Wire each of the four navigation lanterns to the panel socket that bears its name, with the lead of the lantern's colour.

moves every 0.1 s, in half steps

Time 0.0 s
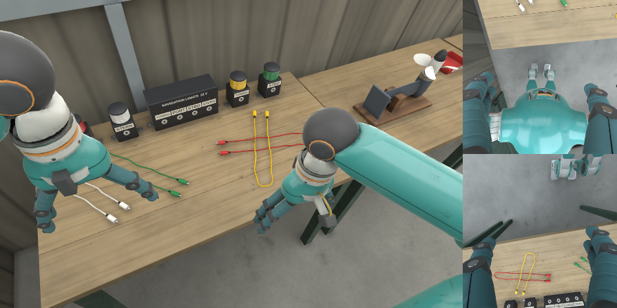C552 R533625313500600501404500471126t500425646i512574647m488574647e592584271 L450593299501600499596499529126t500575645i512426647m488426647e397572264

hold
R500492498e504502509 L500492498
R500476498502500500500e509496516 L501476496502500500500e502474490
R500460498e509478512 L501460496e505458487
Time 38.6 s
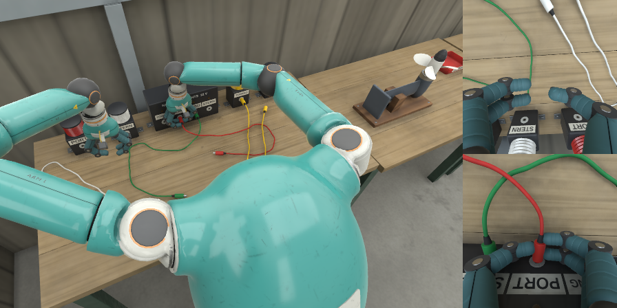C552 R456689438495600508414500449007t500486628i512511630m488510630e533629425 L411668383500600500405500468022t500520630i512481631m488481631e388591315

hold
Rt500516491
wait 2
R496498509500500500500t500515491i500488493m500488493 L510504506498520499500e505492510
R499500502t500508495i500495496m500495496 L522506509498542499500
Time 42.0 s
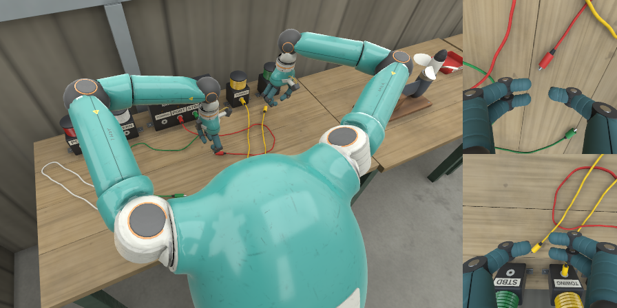C552 R545668446500600500414500449022t500480630i512519631m488519631e614611417 L485680404500600500547500412022t500520630i512481631m488481631e422604371

L541510512500572500500
L533506509501562498500
L526504506501548498500
L519502505500534500500
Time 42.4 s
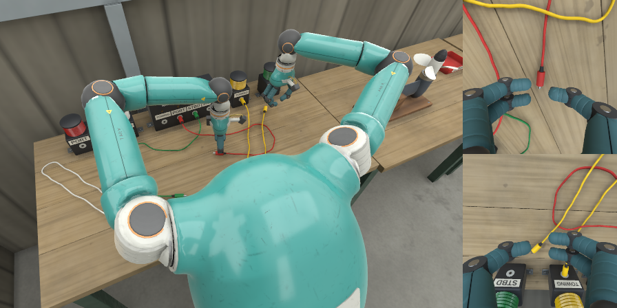C552 R545668446500600500414500449022t500480630i512519631m488519631e614611417 L492682406500600499505499400022t500520630i512481631m488481631e428608375

L512502502500520500500
hold
hold
hold
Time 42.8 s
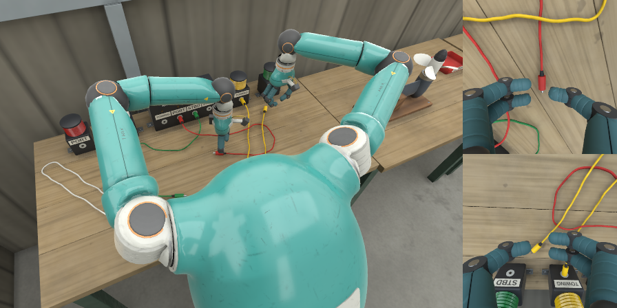C552 R545668446500600500414500449022t500480630i512519631m488519631e614611417 L494682406500600499492499400022t500520630i512481631m488481631e429609376

L497514497500494500500
L493530495502490501500
L493538495502490501500
L496540494500490500500e499512502
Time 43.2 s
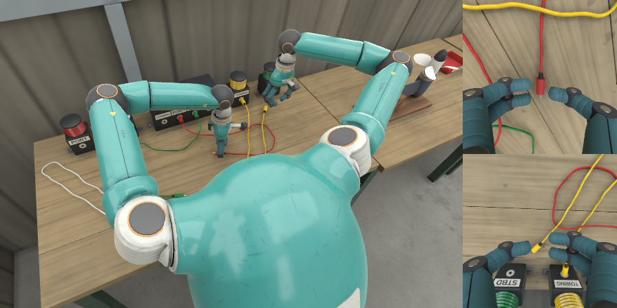C552 R545668446500600500414500449022t500480630i512519631m488519631e614611417 L493689405500600500499500400022t500520630i512481631m488481631e428611376

L498538495e501512503
L498530499e499514502
L500522500e499516502
L500518500e499512502
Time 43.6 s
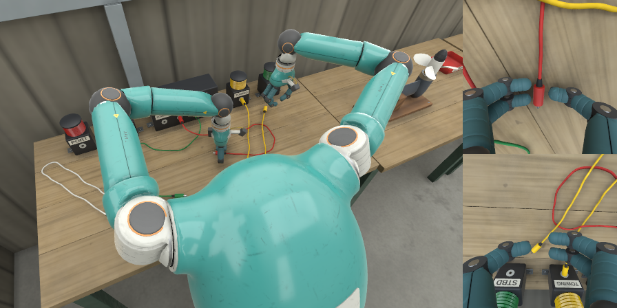C552 R545668446500600500414500449022t500480630i512519631m488519631e614612417 L493695405500600500500500400022t500520630i512481631m488481631e428614376

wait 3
Lt500501500
Lt500497500i500504500m500504500
Lt500496500i500505500m500505500
hold
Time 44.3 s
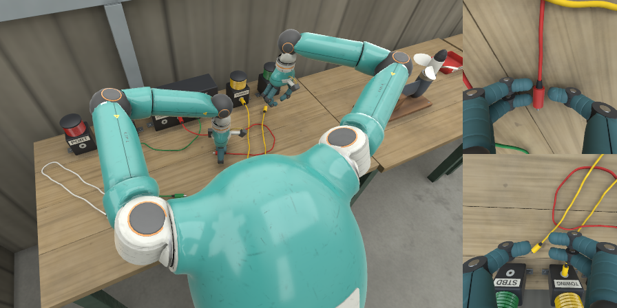C552 R545668446500600500414500449022t500480630i512519631m488519631e614612417 L493696405500600500500500400019t500519629i512483630m488483630e429615376

Lt500496500i500505500m500505500
Li500505500m500505500
Lt500502500i500505500m500502500
L500502500t500501500i500500499
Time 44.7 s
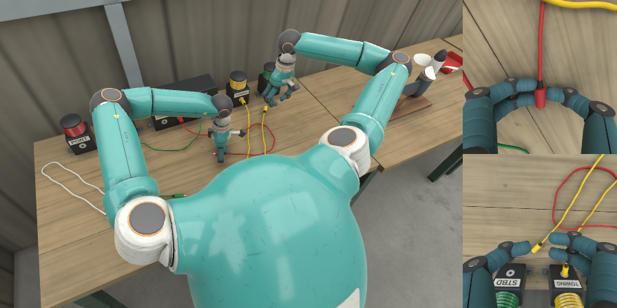C552 R545668446500600500414500449022t500480630i512519631m488519631e614612417 L493696405500600500500500400011t500516630i512488631m488487631e429615376

Lt500497497i500502498m500503498
Lt500491495i500504497m500506497
Lt500489494i500507496m500508496
L500498500
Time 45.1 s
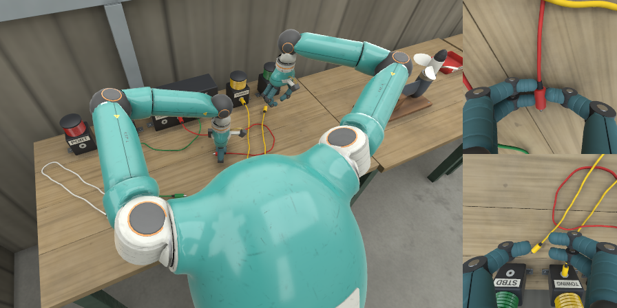C552 R545668446500600500414500449022t500480630i512519631m488519631e614612417 L493696405500600500500500400008t500514628i512489630m488488630e429615377

L500486500500496500500t500491496i500508497m500508496
L500470500500488500500m500509496
L500462500500470500500
L497458501500452500500i500508496
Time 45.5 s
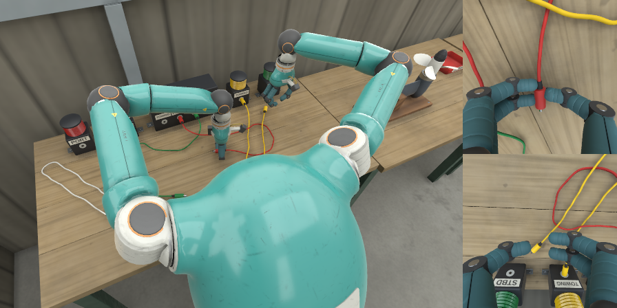C552 R545668446500600500414500449022t500480630i512519631m488519631e614612417 L493691405500600500512500401008t500514628i512489630m488488630e428612376

L484456498500436500500
L468458494500424500500
L452470490500418500500e461466472
L439486487500414500500e455472467
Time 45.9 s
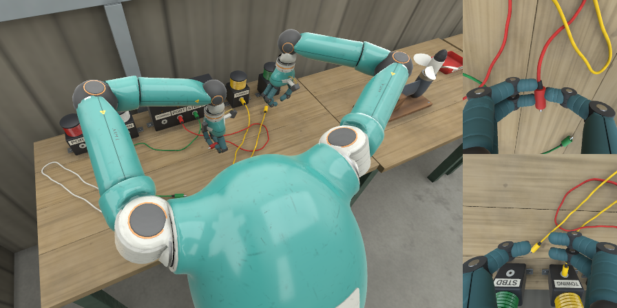C552 R545668446500600500414500449022t500480630i512519631m488519631e614612417 L486682404500600500562500422008t500514628i512489630m488488630e422605372

L435494485498414499500
L435498485497414501500
L434498487497414501500
L435500485498414499500e454488458
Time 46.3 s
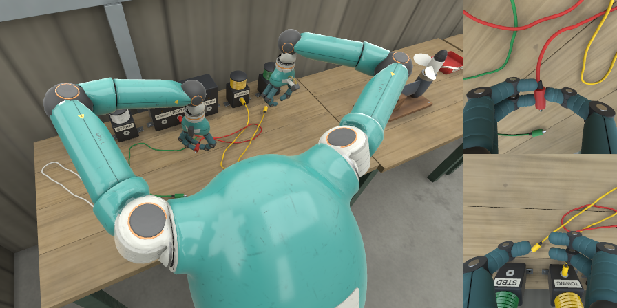C552 R545668446500600500414500449022t500480630i512519631m488519631e614612417 L474681401499600499595500468008t500514628i512489630m488488630e412602363

L433500485500412500500e454486454
L434498487499414502500e459486456
L434498487498414499500e460492454
L435498485498414499500e461492451
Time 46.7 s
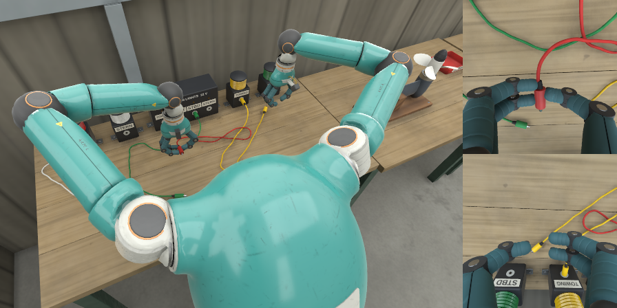C552 R545668446500600500414500449022t500480630i512519631m488519631e614612417 L459681397501600498594500534008t500514628i512489630m488488630e402600353

L435500485500414500500e464490449
L432500487500414500500e465494448
L432498487498414499500e470494450
L435498485498414499500
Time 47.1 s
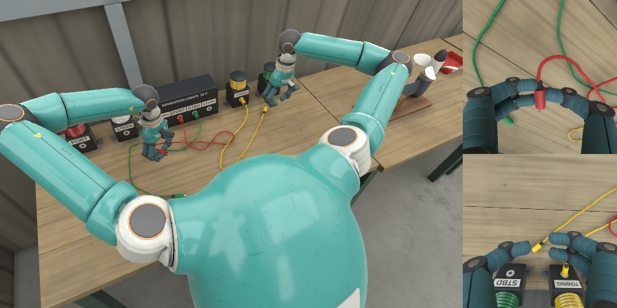C552 R545668446500600500414500449022t500480630i512519631m488519631e614612417 L444681394502600499554500584008t500514628i512489630m488488630e395598342

L435498485500414500500
L435498485500414500500
L433500485500414500500
L432498487500414500500e483494450
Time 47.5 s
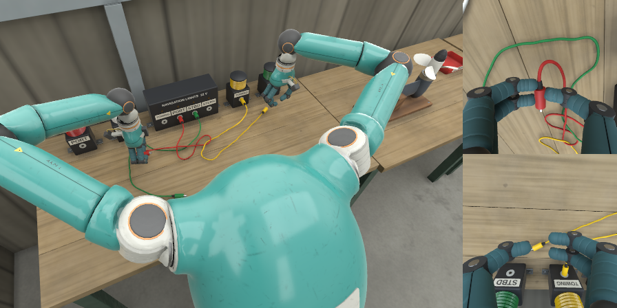C552 R545668446500600500414500449022t500480630i512519631m488519631e614612417 L428680390503600501482500598008t500514628i512489630m488488630e389598330

L434498487500414500500e486494454
L436498488500414500500e486498454
L435500485501414498500e488500454
L433498485503414499500
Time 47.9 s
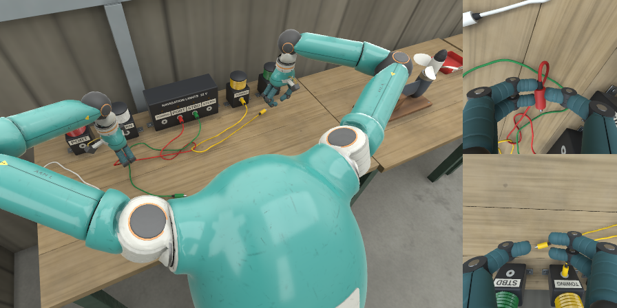C552 R545668446500600500414500449022t500480630i512519631m488519631e614612417 L413680387503600503425500567008t500514628i512489630m488488630e386598320

L435498485502414501500
L435500485500414500500
L434500487500414500500
L433500491500416500500
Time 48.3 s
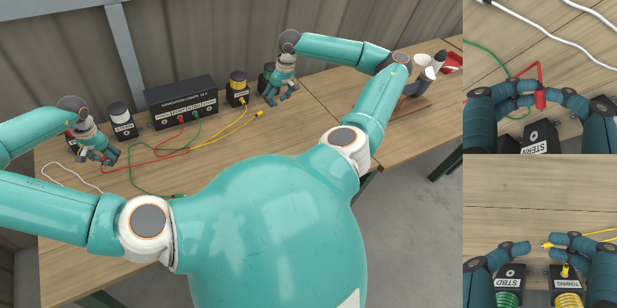C552 R545668446500600500414500449022t500480630i512519631m488519631e614612417 L399680383500600505400500507008t500514628i512489630m488488630e384599311

L434506500502418501500e499500491
L437514512502428501500e501500509
L445524532500458500500e503504531
L452532546499486502500
